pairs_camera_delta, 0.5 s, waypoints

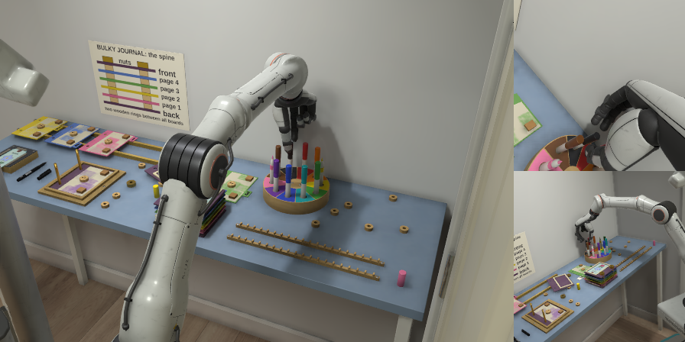R 90 -87 1432, 10 84 54, 15 -55 82, 38, tips 21 37 176, 34 96 178, 9 96 178, -14 57 94, -31 56 84. Base. Camera 811, 0 -86 -52

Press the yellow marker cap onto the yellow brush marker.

position x=-79 y=-17 z=-28 rotation rx=+0.1 ry=+6.6 rz=+5.0 thumb thumb_x=+0 thumb_y=+0 thumb_z=+0 index index_x=+0 index_y=+1 index_z=+0 middle middle_x=+0 middle_y=+0 middle_z=+0 ring ring_x=+0 ring_y=+0 ring_z=+0 little little_x=+1 little_y=+0 little_z=-1
